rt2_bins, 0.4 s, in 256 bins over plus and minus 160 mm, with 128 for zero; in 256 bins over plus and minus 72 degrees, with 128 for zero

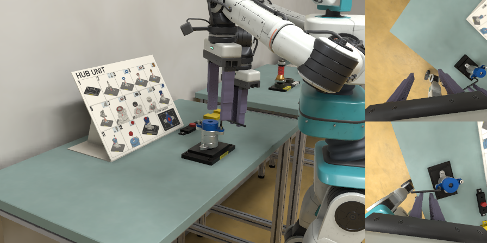R 320 99 127, 0 0 -100, 73 -69 1, 19. L 337 369 238, 0 0 -100, 50 -86 0, 80. Base. Camera 182 1353 531, 23 -92 -31, -97 -25 2

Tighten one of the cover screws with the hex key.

0 170 161 128 128 128 128 216 128 128 128 128 128 128 95 128 128 128
